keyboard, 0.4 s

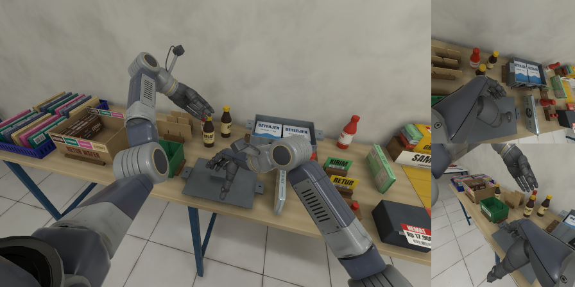R 2 453 395, -52 84 -16, -31 0 95, 96, tips 15 -12 123, 21 106 124, 4 107 126, -12 99 123, -28 94 108. L -24 361 616, 75 52 -40, -13 -48 -87, 38, tips 14 -20 125, 21 -74 126, 4 -73 125, -13 -74 122, -27 -76 109. Base. Head 20 39. Camera 636, 0 63 78, 100 0 0

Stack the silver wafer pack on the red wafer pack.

R> ring 0 4 -1 little 2 2 -1 L> z9 thumb 0 6 1 index 1 -8 2 middle 0 -6 1 ring 0 3 -2 little 0 1 0
